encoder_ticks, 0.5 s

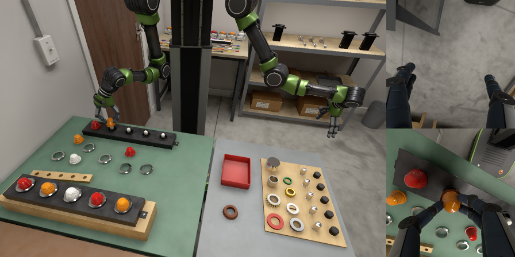R joints 28 -19 131 -25 -81 -141, 322 -401 94, 0 0 -100, -34 94 0, 25, tips 0 -21 145, 12 21 147, -12 21 146. L joints 61 33 62 -37 -112 -70, 294 725 58, 0 0 -100, -100 0 0, 126, tips 0 75 145, 12 -74 147, -12 -74 147. Torso joints 667. Camera 1165 -7 761, -76 2 -65, 1 100 3
2369,1833,3542,1758,1125,441,25,0,-21,145,12,21,147,-12,21,146,2738,2419,2752,1625,773,1257,126,0,75,145,12,-74,147,-12,-74,147,667

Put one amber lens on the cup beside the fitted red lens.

2359,1835,3492,1741,1149,460,10,0,-12,142,12,12,144,-12,14,144,2738,2419,2752,1625,774,1257,126,0,75,145,12,-74,147,-12,-74,147,667
